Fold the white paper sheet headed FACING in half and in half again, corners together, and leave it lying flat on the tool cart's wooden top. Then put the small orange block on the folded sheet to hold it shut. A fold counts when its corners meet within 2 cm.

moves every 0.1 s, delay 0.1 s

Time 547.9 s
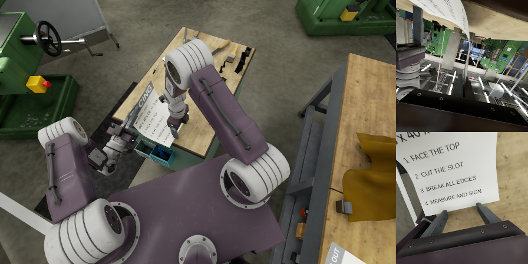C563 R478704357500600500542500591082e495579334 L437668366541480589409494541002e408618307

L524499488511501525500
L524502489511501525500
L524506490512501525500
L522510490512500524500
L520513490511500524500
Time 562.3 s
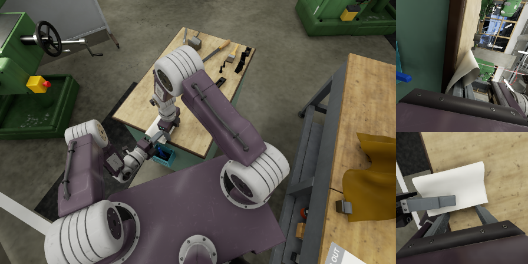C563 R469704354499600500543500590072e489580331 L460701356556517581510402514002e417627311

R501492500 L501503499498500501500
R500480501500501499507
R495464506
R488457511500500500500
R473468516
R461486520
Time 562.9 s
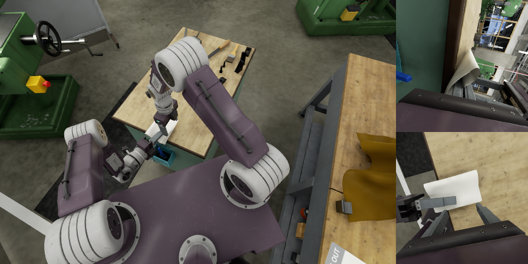C563 R465689357500600500543500590079e491572327 L460701356556518581511402514002e417626311

R464506517
R475520512
R487529506
R496531502
R501524500
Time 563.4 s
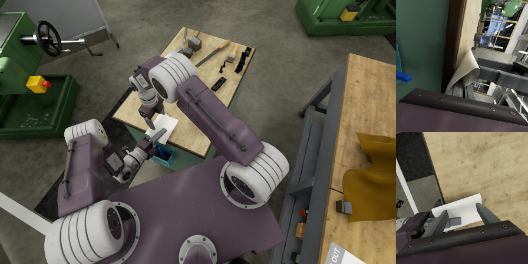C563 R452695364501600500543500590079e485586329 L460701355556518581510402515002e418626311

R501515500
R501510501501500501497
R500511501501500500490 L501502499498500501512
R500509502502500500490 L501498499
R500507502502501500505 L500497499
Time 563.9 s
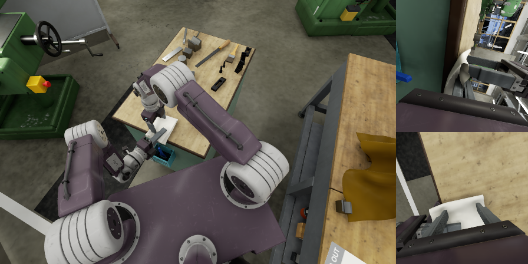C563 R451703364500600499543501590070e484593331 L460700356557517581509401514011e417626311

R501502501501501500509 L501496500
R502501501 L499495498
R505501508501500500500 L491495486
R509501516 L482496473
R511501519 L478496467
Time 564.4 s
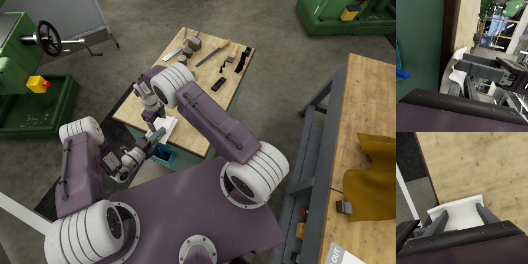C563 R452704366500600500543500590079e485594332 L457698351556519581511402516014e410623308

R511501520 L477496466501500500517
R511501520 L473498467
R511501519 L468499471500500500529
R508501512 L460499488
L452500506500501500512
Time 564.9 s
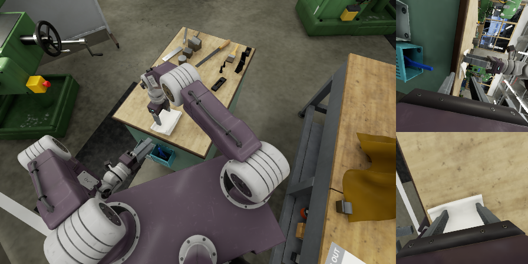C563 R457704376500600500543500590079e490598336 L442697335555519581511402516043e390622289

L447500516
L450500516
L469499509
L490499503
hold
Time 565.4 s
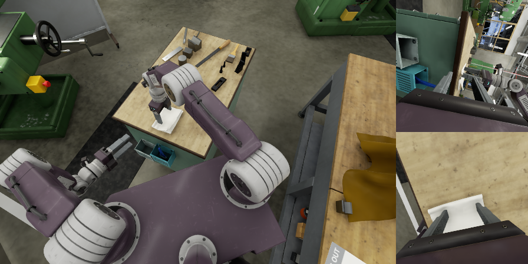C563 R458704377500600500543500590079e490598336 L420697341556519580511402515055e386621284

L502499500500499500500
R501499499
R501491499
R501478500502501499500
R503460501510507495500
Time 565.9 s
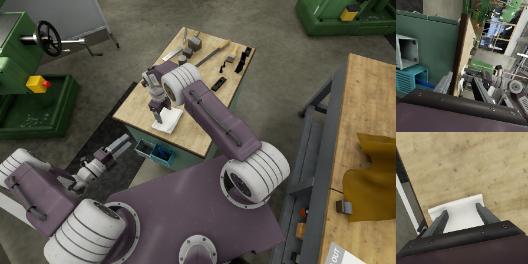C563 R458702377500600500543500590079e490597336 L420697341556519581511402516055e386621284

R506450505519515491500
R514459520524522493500
R524476537525526498500
R530490549525528503500
R533497553524528506500
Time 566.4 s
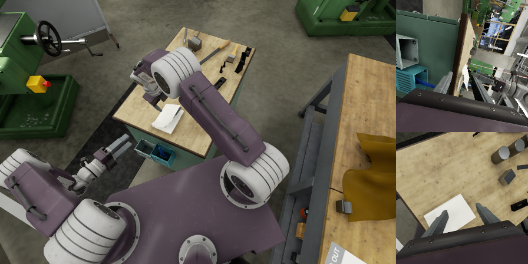C563 R465683389514593533570467563079e489580330 L420697341556519581511402516055e386621284

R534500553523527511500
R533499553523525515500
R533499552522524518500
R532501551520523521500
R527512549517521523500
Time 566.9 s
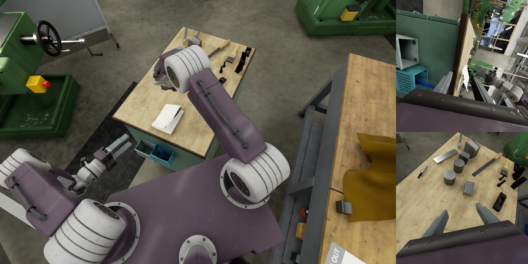C563 R480683414516580558595470514079e495584336 L420697341556519581511402516055e386621284

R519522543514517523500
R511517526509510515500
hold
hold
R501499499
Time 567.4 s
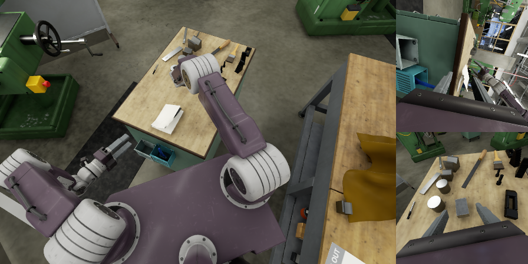C563 R488690430510571570599500486079e502596343 L420697341556519581511402516055e385621283

hold
R501501500499500500489
R498506497494501501500
R494512493488502502500
R491515491485502502500
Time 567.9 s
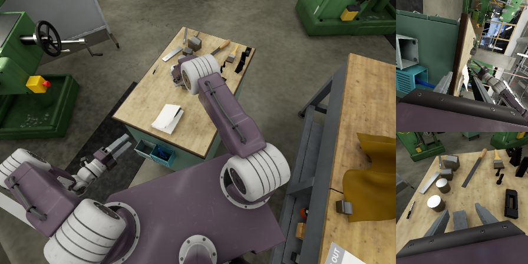C563 R488692430510575565599500485068e502598343 L420697341556519581511402516055e385621284

R491517491488501502492
R494520494493500502500
R499516497498500501460
R502507498500500501460
R501502498500500500490
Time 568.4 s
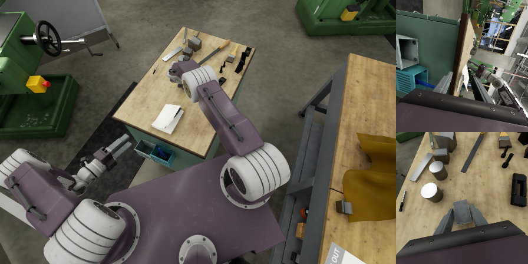C563 R484700428509584554599500484039e502607344 L420697341556519581511402516055e386621284

R502502499500500500490
R501493499500500500490
R501476499
R501461500
R502456498
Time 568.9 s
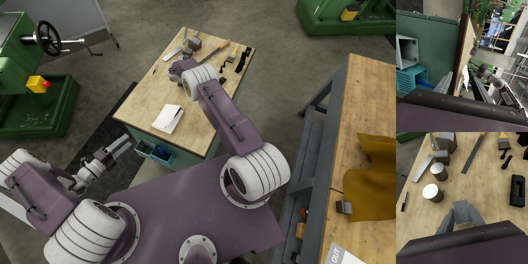C563 R484694427509584554599500484039e502599343 L420697341556519581511402516055e386621283

R502465498
R501482498
hold
hold
hold
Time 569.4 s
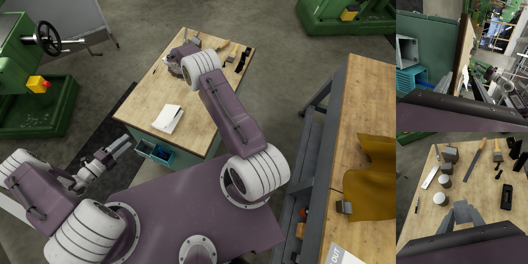C563 R484683427509584554599499484039e502592342 L420697341556519581511402516055e386621284

R494493478500502501500
R487489457500505501500
R483489446500506500500
R482493444500507499500
R482497443500507500500
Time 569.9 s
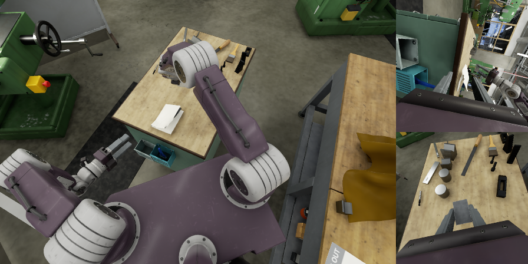C563 R479680410512584553597500477039e495578333 L420697341556519581511402516055e386621284

R482500443499507500500
R483500443499507500500 L501499500
R483500443499507500500
R483504444500507500500
R485510449500506500500
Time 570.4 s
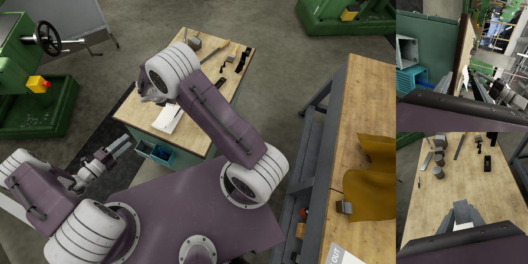C563 R468680381519584551594500465039e484572319 L420697341556519581511402516055e386621284

R491520466499504500500
R496529484
R500533495
R501532498
R501523498
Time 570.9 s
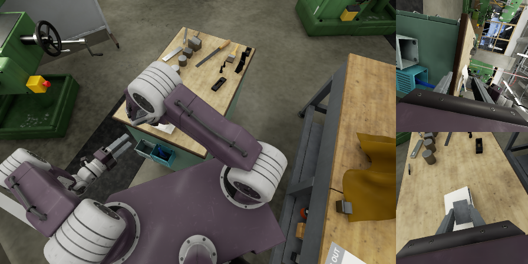C563 R465694369522584550592499460039e477583317 L420697341556519581511402516055e386621284

R500513498
R501507499
R501505500
hold
hold
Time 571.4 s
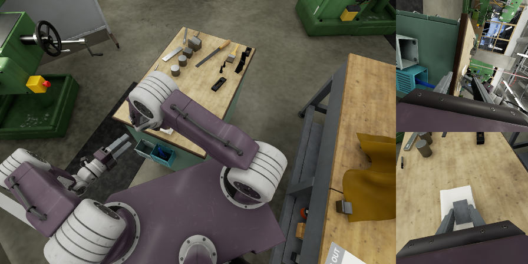C563 R464700369522584550592500461039e476587318 L420697341556519581511402516055e386621284

hold
R501495499
R501490498
R498492492
R496496486
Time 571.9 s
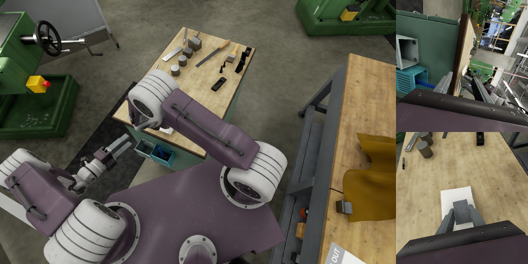C563 R464698367521584550592500461039e476585316 L420697341556519581511402516055e386621284

R497502488
R500506495
R501506499
R501503500
hold
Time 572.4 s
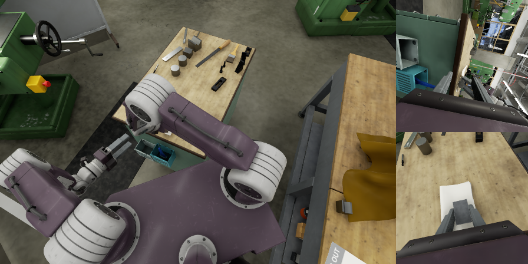C563 R463700365522584550592500461039e474587315 L420697341556519581511402516055e386621284

hold
R501501500500500500521
hold
hold
hold
R501490499500500500508
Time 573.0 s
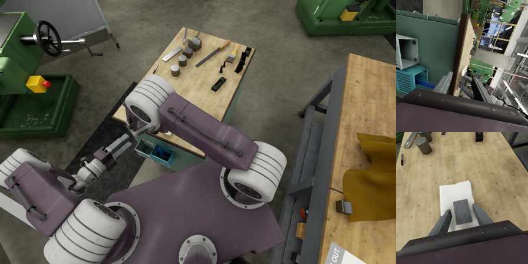C563 R463700365522584550592500461060e474587315 L420697341556519581511402516055e386621284

R501474497
R504463494500500500511
R512461491
R524464488500500500510
R536469485
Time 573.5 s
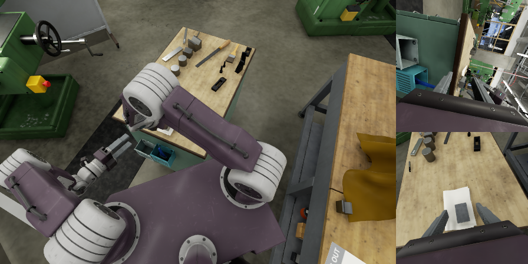C563 R466685362521584550592500461089e480570311 L420697341556519581511402516055e386621284

R544473483500501500510
R546475482
R537482486
R519492493
R506498498
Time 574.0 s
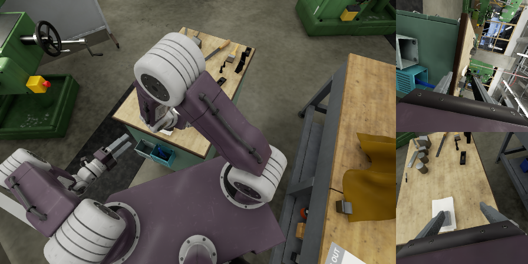C563 R484673355521584550592501461099e490556308 L420697341556519581511402516055e385621284

hold
hold
L515490503500497500470
L529482506500495500460
L535481509500494500460
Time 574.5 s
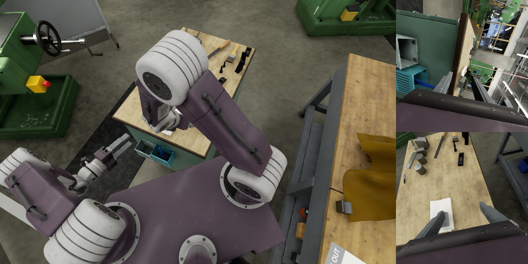C563 R485673354522584550592500460099e491556308 L424695342553519582510402516044e388617288

L535485513500495500472
L535491521501497500500
L535497528
L535502530
L531506528500500500500
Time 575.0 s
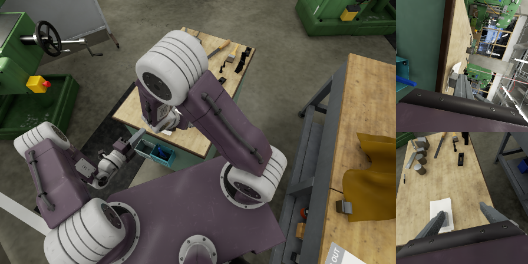C563 R485673354522584550592500460099e490556308 L442690353548519585509402517000e405615306

L520515518
L509523507
L502521501
L500515499
L500510499
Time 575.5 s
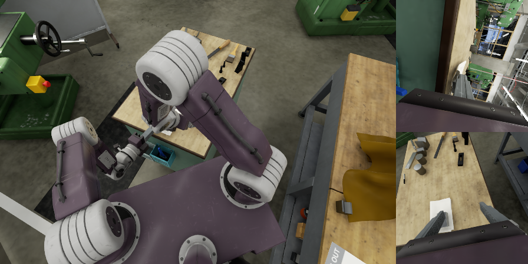C563 R485673354522584550592500460099e490556307 L449699360549519585509402516000e413624309

L500507499
L501504499
L501500500
L501490500
L499480498500500500515
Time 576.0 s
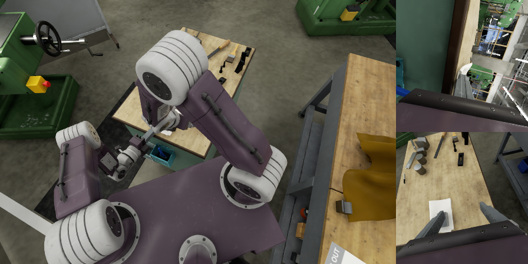C563 R485673354522584550592500460099e490556308 L449701360548518586509402516000e413626308

L490475488500500500500
L480477476500500500535
L471485467
L464494462500500500525
L461498461
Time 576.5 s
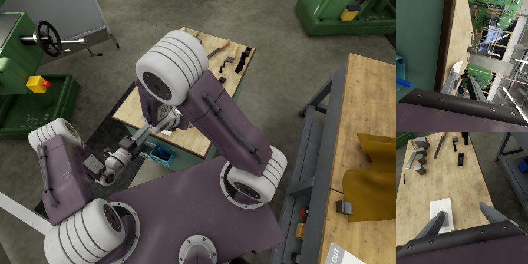C563 R485673354521584550592500460099e490556307 L439691349548519586509402517049e395616298

L464500463
L478500476
hold
L501500499
hold
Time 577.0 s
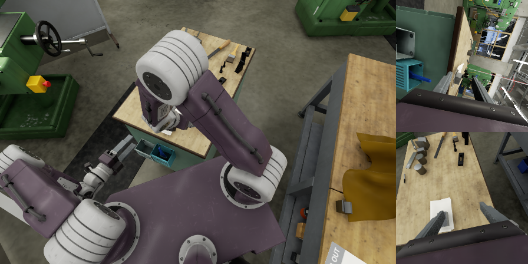C563 R485673355522584550592500460099e490556308 L427691337548519586509402517055e385615285

hold
hold
hold
hold
hold
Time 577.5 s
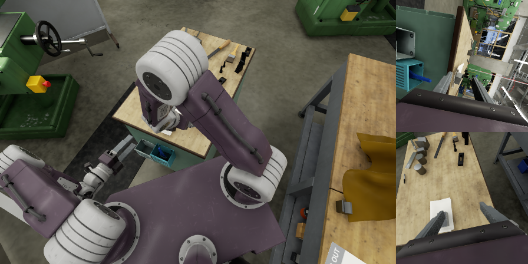C563 R485673354522584550592500460099e490556308 L427691337548519586509402517055e385616285

hold
hold
hold
hold
hold
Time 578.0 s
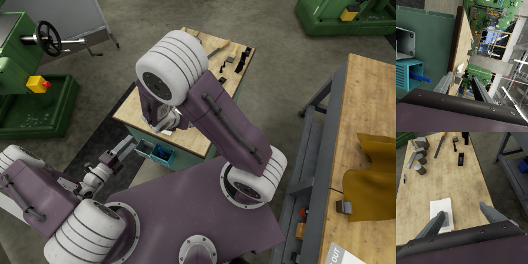C563 R485673354522584550592500460099e490556308 L427691337548519586509402517055e385616284

hold
hold
hold
hold
hold
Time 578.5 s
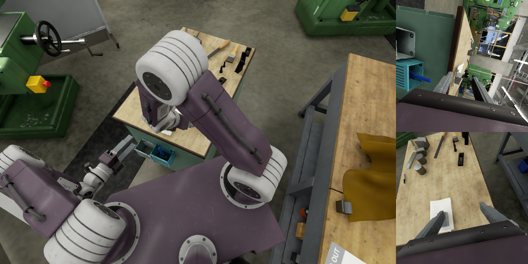C563 R485673354522584550592500460099e490556308 L427691337548519586509402517055e385616284

done
